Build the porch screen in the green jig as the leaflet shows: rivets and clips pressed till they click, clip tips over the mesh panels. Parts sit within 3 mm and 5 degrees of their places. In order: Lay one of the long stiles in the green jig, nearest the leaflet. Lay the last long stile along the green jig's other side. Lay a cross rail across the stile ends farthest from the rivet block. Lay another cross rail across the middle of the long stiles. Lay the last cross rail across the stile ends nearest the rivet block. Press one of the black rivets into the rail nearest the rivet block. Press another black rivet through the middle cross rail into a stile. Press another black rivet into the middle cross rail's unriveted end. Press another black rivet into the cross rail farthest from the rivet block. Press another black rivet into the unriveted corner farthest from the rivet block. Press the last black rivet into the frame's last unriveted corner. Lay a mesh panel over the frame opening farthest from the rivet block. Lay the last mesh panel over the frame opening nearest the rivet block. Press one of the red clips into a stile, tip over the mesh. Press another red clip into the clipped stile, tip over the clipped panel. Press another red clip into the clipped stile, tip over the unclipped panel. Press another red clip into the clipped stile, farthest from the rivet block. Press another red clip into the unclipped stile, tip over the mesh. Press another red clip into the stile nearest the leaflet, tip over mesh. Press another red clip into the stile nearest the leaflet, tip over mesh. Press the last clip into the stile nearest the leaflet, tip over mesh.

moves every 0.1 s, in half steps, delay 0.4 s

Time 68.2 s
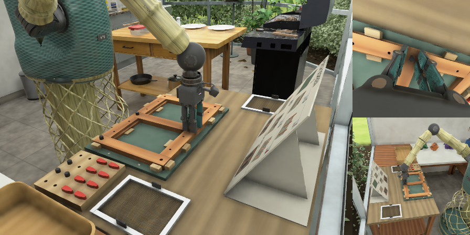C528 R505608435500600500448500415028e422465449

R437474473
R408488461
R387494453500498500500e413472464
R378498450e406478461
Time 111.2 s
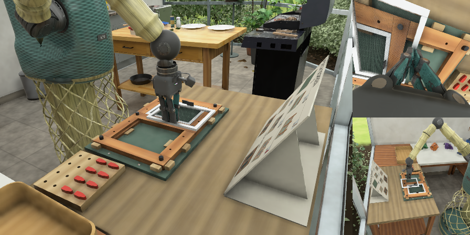C528 R484598431501600500448500415003e404452445

R467512480
R486508492
R496502499
hold
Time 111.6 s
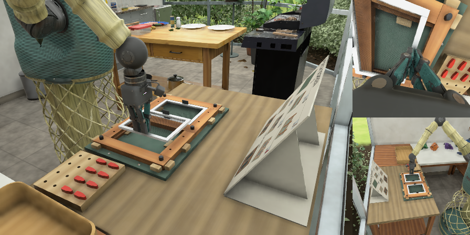C528 R463599419500600500448500415003e387451438

hold
R500506500
R501514498500498500500
R501516498
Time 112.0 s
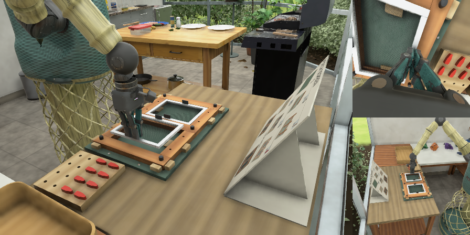C528 R458601417500600500448500415003e384451437

R500512500
R500510500
R501510503
R501510503
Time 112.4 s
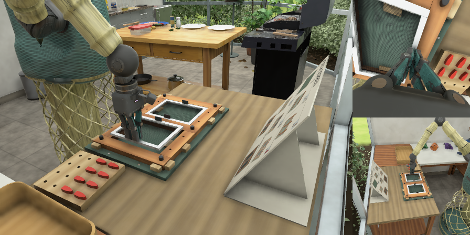C528 R458603416500600500448500414003e385452436

R500510500
hold
hold
hold
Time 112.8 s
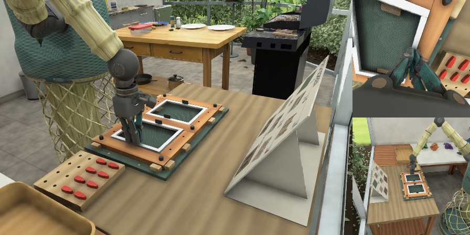C528 R458606416500600500448500414003e387454436

hold
R501500503500500500520
hold
hold
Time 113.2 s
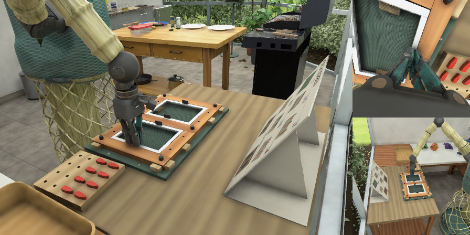C528 R458607416500600500448500414003e387455435

hold
R500488500
R498468499e478484502
R490456494e463480501
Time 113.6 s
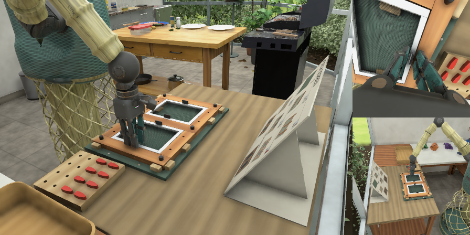C528 R458607416500600500448500414021e388455435

R475460482500498500500e452484496
R456474463500498500503e441492487
R437488447500496500503
R425502438
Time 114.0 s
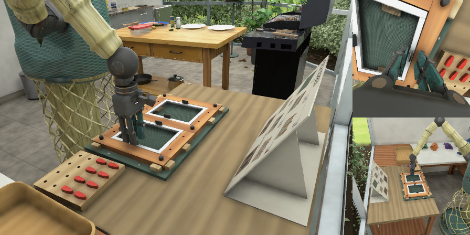C528 R458603416500600500448500414026e385453436

R427512441500496500500
R441518453500496500500e448522475
R460522469e471522480
R479520483e493514491
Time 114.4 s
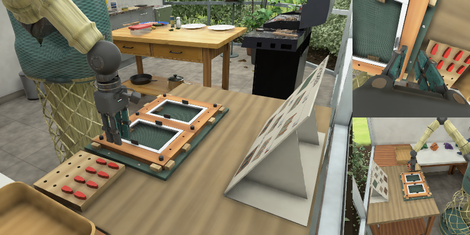C528 R449598408500600500450500413029e372451433

Re501506496
hold
hold
hold
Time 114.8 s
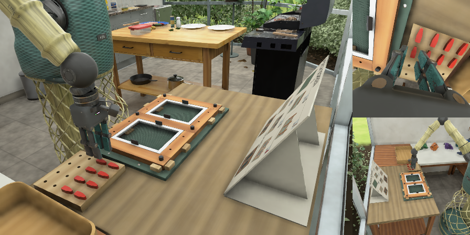C528 R435603397501600500452501412029e361455428

hold
R500512500
R500524500
R502528501
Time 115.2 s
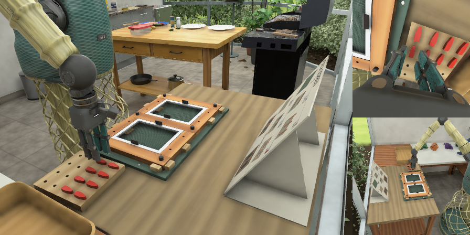C528 R435603397500600500452500412029e361456427

R502526501
R499516502
hold
hold
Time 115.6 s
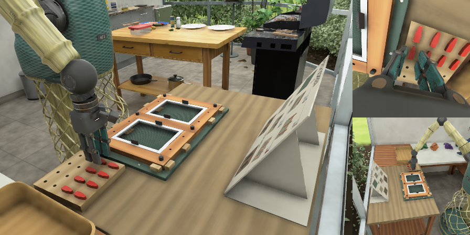C528 R435607397500600500452500412029e362457427

R501498503499500502471
hold
hold
hold
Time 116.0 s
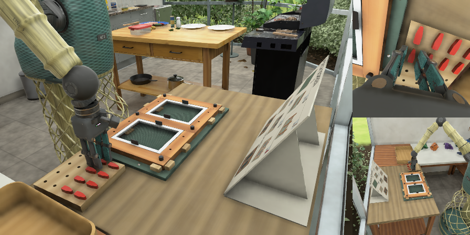C528 R435610397500600500452500412029e365459426

hold
R500498500
hold
hold
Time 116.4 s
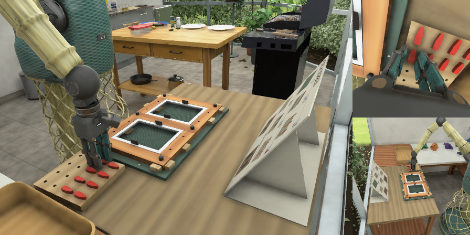C528 R435610397499600500452500412029e365459426

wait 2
R499476502
R500454504
R502450512e473476513
R501464524500500500500e482480512
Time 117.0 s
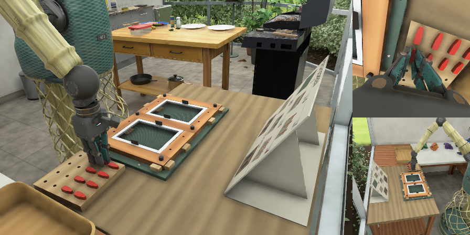C528 R435610397499600500452500412013e365459426

R504482551
R505496579500502500500
R506500599500504500500
R507498608502504501500e544462541
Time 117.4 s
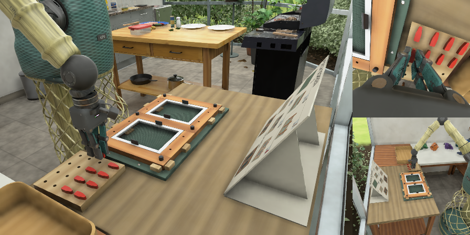C528 R435602398500600500452500412013e362455428

R505504607502504501500e548466541
R504510598e553472540
R504510577502502501500e546480531
R504506549e529490518
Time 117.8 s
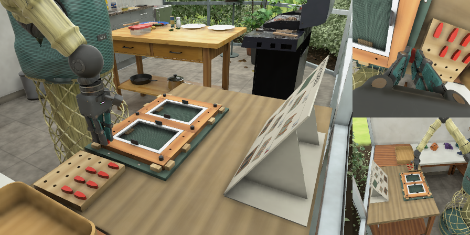C528 R436600414500600499451499413013e367447435

R501502524e510496506
Re498500499
hold
hold
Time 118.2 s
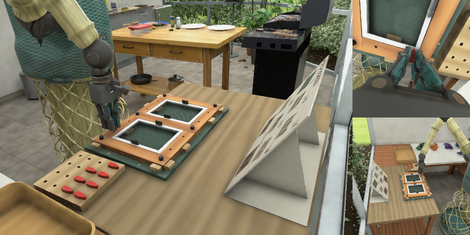C528 R437602434499600499449499414013e379440445

R502510501500502500500
R502520501
R501518498
R501512498
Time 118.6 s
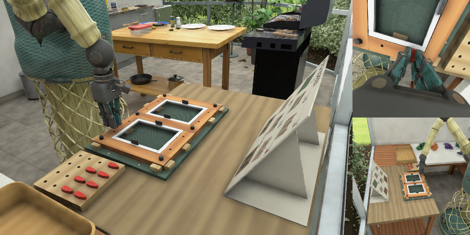C528 R437602437500600500448500414013e380439446

R499508502
R499506502
hold
hold
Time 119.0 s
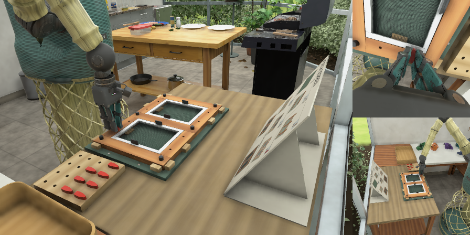C528 R438605437499600500448500415013e383441445

hold
hold
R502504501
R502512501
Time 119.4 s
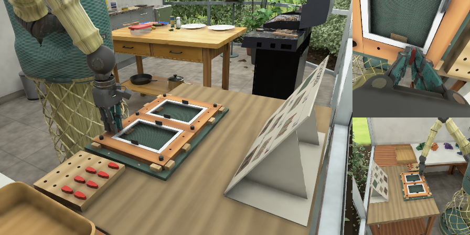C528 R438607437500600500448500415013e385442445

R499514502
R499516502
R500516500
hold
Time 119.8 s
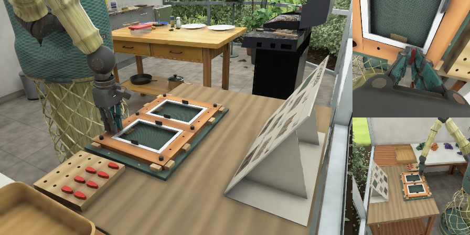C528 R438607437500600500448500415013e385442445

hold
R500508500
R500502500500500500515e496502499
Re496500499
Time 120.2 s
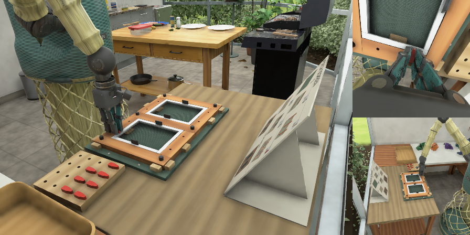C528 R438608437500600500448500415013e386442445

R499500502
hold
R500496500
R501482498
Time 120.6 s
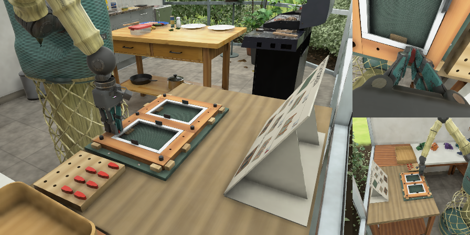C528 R438608437499600500448500415014e386442445

R500466496
R497460481
R494468461
R492484434500498500500e442516466
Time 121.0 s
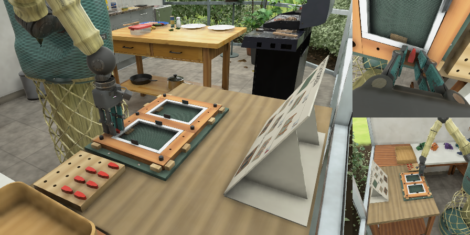C528 R438608437500600500448500415028e385442445

R488496416e442530456
R485500406500498500500e446534457
R485500406500496500500e451536461
R485500406e456536463
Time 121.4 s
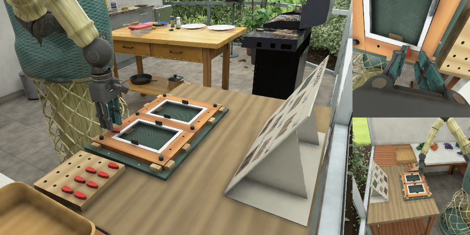C528 R437600432500600500448500415028e376440444

R485500406498498499500e464538466
R488508409498498499500e469538469
R489514418498498499500e479540470
R493514441497498501500e489530479
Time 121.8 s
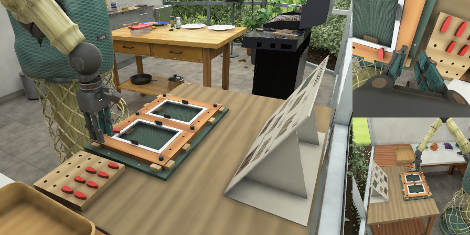C528 R434600413500600501450501414028e363447434

R496512466e496518488
R499506487e501508496
Re502498501
hold
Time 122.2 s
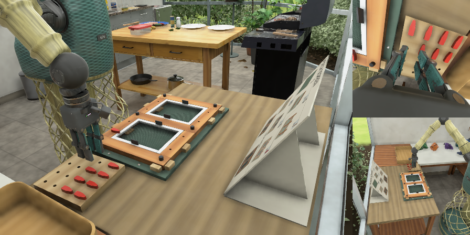C528 R431601393500600501451501413028e356456427

hold
R500512500
R500524500
R500530500
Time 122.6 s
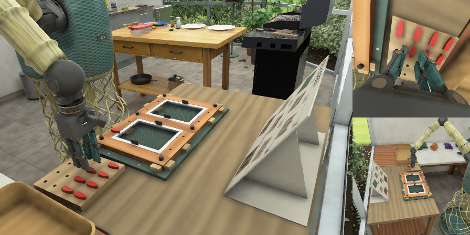C528 R430603388500600500452500413028e355459425

R501526503501498498500
R501514503
hold
hold
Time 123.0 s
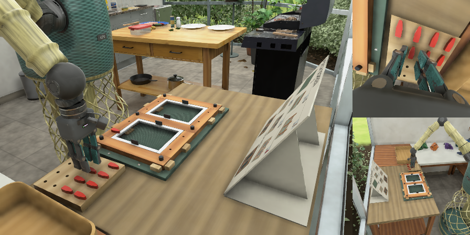C528 R430606388500600500451500413028e357461424

R501498503500500500472
hold
hold
hold
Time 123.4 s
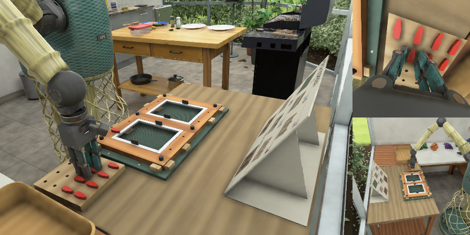C528 R430610388500600500452500412028e358463423

hold
hold
R499478502
R499458502
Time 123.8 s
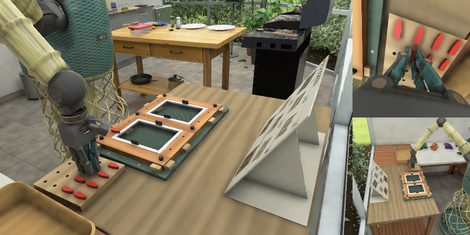C528 R430610388500600500452501412013e358463423

R502454507
R504462517
R511478539499502502500e508474518
R518492563e523472522
R523498584e537468525
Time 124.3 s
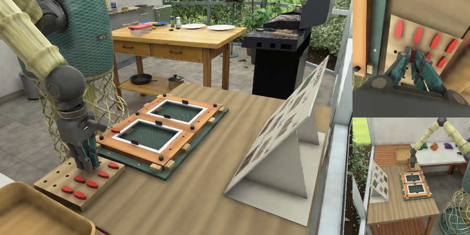C528 R430605388501600500452501412013e356460424

R525498596500502500500e544464530
R527500601e551464535
R527500601502502501500e553468536
R525500600502502501500e556468539
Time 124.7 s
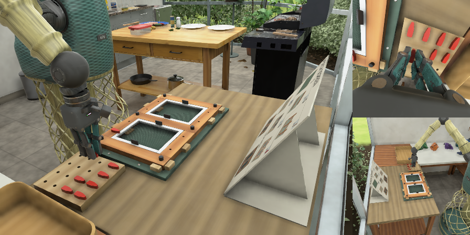C528 R432600394500600500451500413013e358454429

R525500600e557470542
R527498601501502498500e560472545
R528498599501504498500e563474548
R525504594e565480547
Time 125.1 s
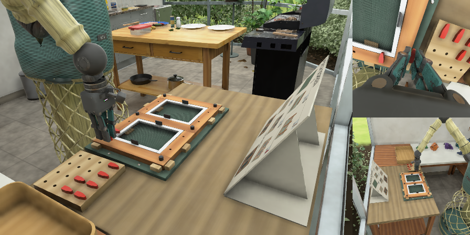C528 R438600417500600499450499413013e369446437

R522512586502502501500e564488545
R517510565e549492534
R510504540e527496519
R505500519e509498506
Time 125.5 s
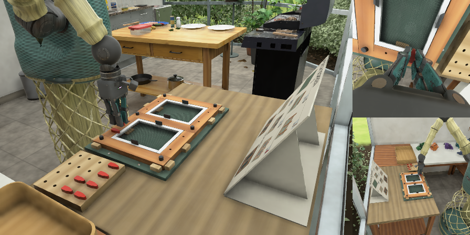C528 R444600439500600499448499414013e384439448

hold
hold
hold
R500508500
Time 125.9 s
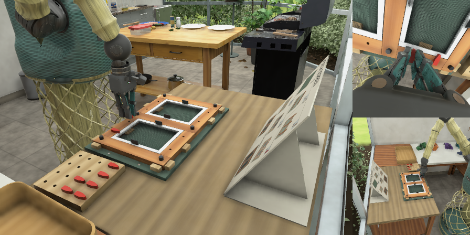C528 R448602454500600500448499415013e396436456

R502518501
R502518501
R500512500
R500506500
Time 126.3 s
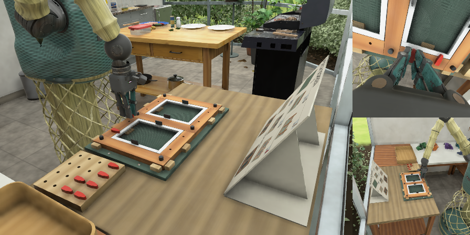C528 R448602454500600500448500415013e396437456

R500506500
hold
hold
hold
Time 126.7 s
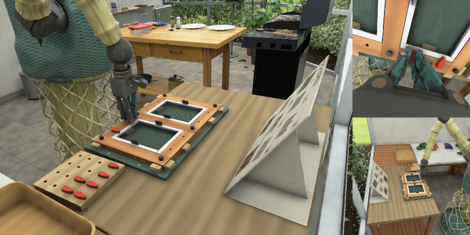C528 R448606454500600500448500415013e399438456

R499504502
R499512502
R500516500
R502516501
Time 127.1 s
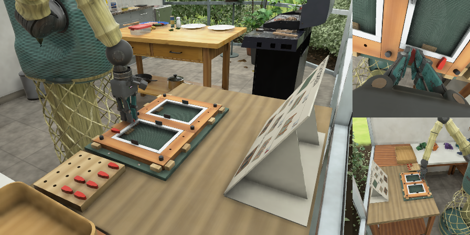C528 R448606454500600500448500415013e400439456

hold
R500516500
hold
hold
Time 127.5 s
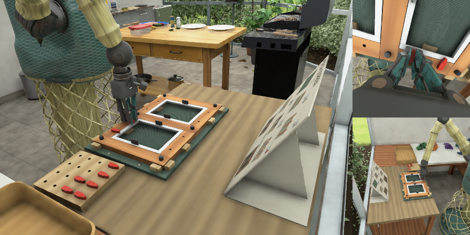C528 R448607454500600500448500415013e401440456

R500508500
R500502500500500500515
hold
hold
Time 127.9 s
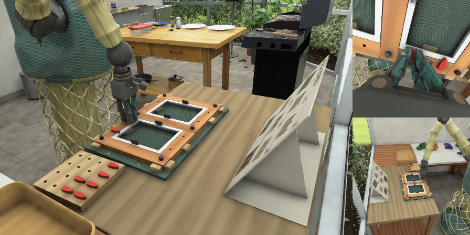C528 R448607454500600500448500415013e401440456

R501498503
R501494503
R500480500
R500464496e459484490
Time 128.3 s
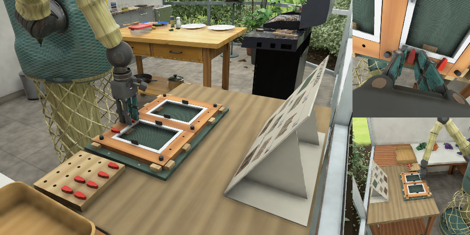C528 R448608454500600500448500415028e401440456

R498462478e444488478
R496470455e443500469
R497484430500498500500
R498496411
